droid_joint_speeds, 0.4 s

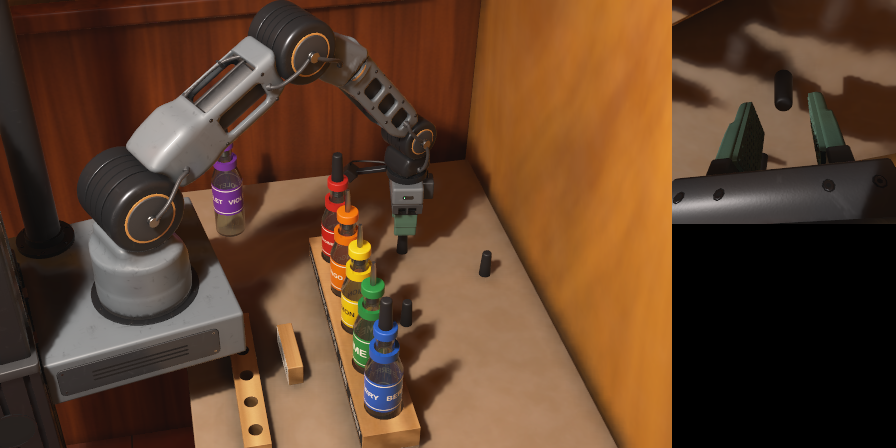R joints -16 55 88 0 37 36, 551 138 74, 0 0 -100, 35 94 0, 42. Torso joints 554. Base. Camera -74 -1098 1178, 29 72 -63, 93 -37 0

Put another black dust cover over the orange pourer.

[0.00, 0.09, -0.04, 0.00, -0.06, 0.00, 0.56, 0.000, 0.000, 0.000, 0.000]
